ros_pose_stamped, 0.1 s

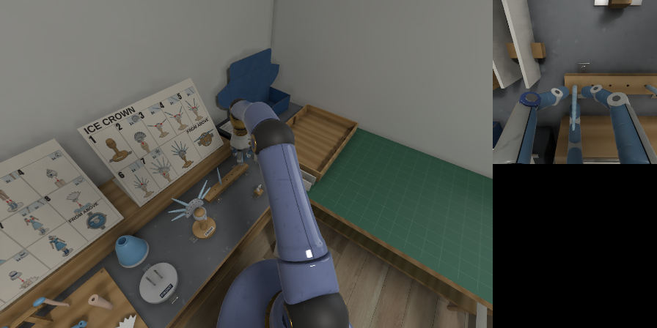R 666 24 61, 0 -1 -100, -17 99 -1, 24, tips 0 -20 147, 17 10 147, -17 10 147. Base. Camera 18 135 726, 67 -14 -73, -20 -98 0
pose: {position: {x: 0.6664, y: 0.0240, z: 0.0613}, orientation: {x: 0.083, y: -0.997, z: 0.005, w: 0.003}}
gripper: {position: 0.0237}
thumb: {thumb_x: 0.0000, thumb_y: -0.0196, thumb_z: 0.1467}
index: {index_x: 0.0172, index_y: 0.0102, index_z: 0.1469}
middle: {middle_x: -0.0173, middle_y: 0.0100, middle_z: 0.1469}
base: {forward: 0.0000, left: 0.0000, turn_left: 0.000}

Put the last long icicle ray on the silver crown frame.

pose: {position: {x: 0.6663, y: 0.0231, z: 0.0550}, orientation: {x: 0.083, y: -0.997, z: 0.005, w: 0.003}}
gripper: {position: 0.0173}
thumb: {thumb_x: 0.0000, thumb_y: -0.0176, thumb_z: 0.1468}
index: {index_x: 0.0152, index_y: 0.0082, index_z: 0.1469}
middle: {middle_x: -0.0153, middle_y: 0.0090, middle_z: 0.1469}
